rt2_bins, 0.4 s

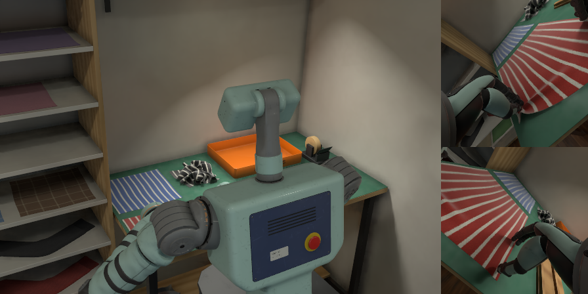R 450 -41 21, 2 0 -100, 100 0 2, 52, tips 13 7 105, 17 72 106, 3 71 106. L 451 168 14, 2 0 -100, -100 0 -2, 0, tips 9 -36 102, 18 -39 104, 7 -45 106. Base. Camera -784 619 1013, 78 -44 -44, -48 -87 2

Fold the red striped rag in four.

0 127 128 124 128 128 128 90 128 128 128 128 128 128 128 128 128 128 128 128 128 128 128 255 128 128 128 128 128 128 128 129 128 128 128 128
